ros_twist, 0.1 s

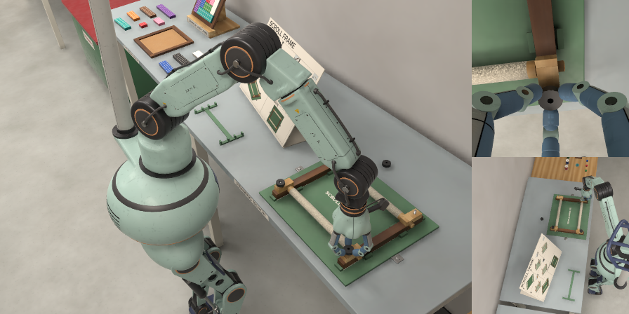R 238 -491 69, 0 0 -100, -60 -80 0, 21, tips 0 -18 146, 16 9 146, -16 10 146. Base. Camera -298 -1018 1047, 33 67 -66, 86 -51 -10

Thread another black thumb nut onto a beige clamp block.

twist: {linear: {x: 0.000, y: 0.000, z: 0.000}, angular: {x: 0.02, y: 0.04, z: -1.99}}
gripper: {position: 0.006}
thumb: {thumb_x: 0.000, thumb_y: 0.000, thumb_z: 0.000}
index: {index_x: 0.000, index_y: 0.000, index_z: 0.000}
middle: {middle_x: 0.000, middle_y: 0.000, middle_z: 0.000}
cmd_vel: {linear: {x: 0.000, y: 0.000}, angular: {z: 0.00}}
